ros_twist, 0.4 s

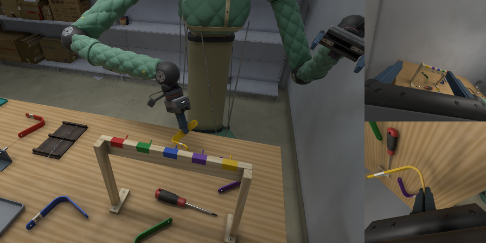R 712 -124 112, 38 31 -87, -73 -47 -49, 3. L 764 272 423, 83 -56 -7, -52 -81 29, 110. Camera 1383 -96 673, -79 -4 -61, -5 100 0

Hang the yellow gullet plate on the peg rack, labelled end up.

right_twist: {linear: {x: 0.073, y: 0.115, z: 0.041}, angular: {x: 0.56, y: -0.35, z: 0.23}}
right_gripper: {position: 0.000}
left_twist: {linear: {x: 0.000, y: 0.000, z: 0.000}, angular: {x: 0.00, y: 0.00, z: 0.00}}
left_gripper: {position: 0.110}
